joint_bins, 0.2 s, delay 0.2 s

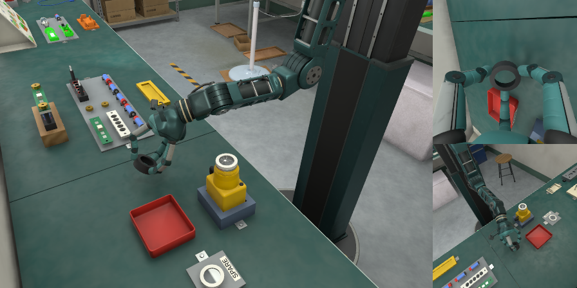R joints 0 3 90 -41 -26 -125, 580 -40 70, 57 -4 -82, -74 40 -54, 51, tips 0 -34 152, 30 17 152, -28 16 152. Torso joints 747. Base. Camera 745 609 636, -39 -68 -62, -87 49 1

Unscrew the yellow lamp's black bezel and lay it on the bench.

128 128 125 125 130 131 63 128 128 128 128 128 128 128 128 128 130 128 128 128
